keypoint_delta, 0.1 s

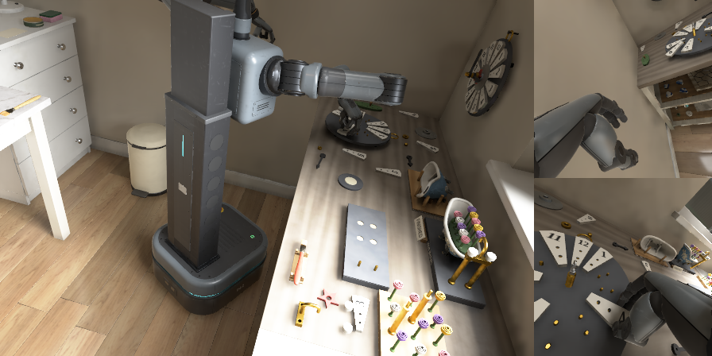R 441 717 1356, -4 100 8, 72 8 -69, 26, tips 16 25 123, 25 65 125, 6 69 125, -14 43 57. L 62 578 1809, 1 100 1, -96 1 -29, 51, tips 17 -13 124, 27 -81 125, 6 -81 125, -13 -40 67. Base. Camera 1530, 9 60 80, 99 -15 0

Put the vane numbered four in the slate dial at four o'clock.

R499502500497500503503500497t500497500i500502499m500501500r500500500 L549503474496500499505500499t500501500i500499500m500499500r500499500
